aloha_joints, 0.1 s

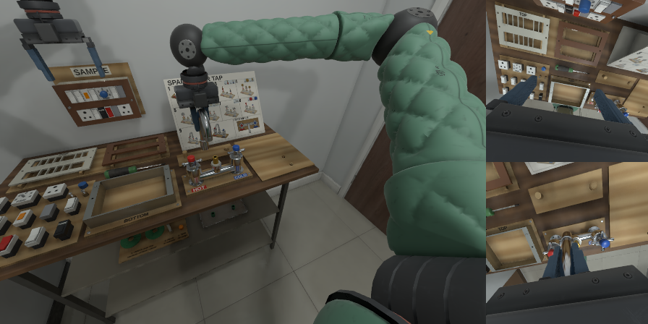R joints 118 42 -102 117 109 -86 71, 654 -113 1038, 3 0 -100, 2 -100 0, 21. L joints 122 36 -104 86 -65 98 -132, 827 186 1176, 0 0 -100, 0 -100 0, 110. Torso joints 523. Base. Head -23 38. Camera 142 -34 1294, 72 -31 -62, -39 -92 0
[2.134, 0.631, -1.811, 1.501, -1.137, 1.702, -2.297, 1.00, 2.057, 0.733, -1.784, 2.041, 1.908, -1.507, 1.245, 0.19, 0.523, 0.000, 0.000, 0.000, -0.402, 0.663]

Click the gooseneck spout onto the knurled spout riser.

[2.134, 0.630, -1.811, 1.499, -1.137, 1.702, -2.298, 1.00, 2.073, 0.776, -1.778, 2.100, 1.937, -1.527, 1.266, 0.00, 0.523, 0.000, 0.000, 0.000, -0.401, 0.663]
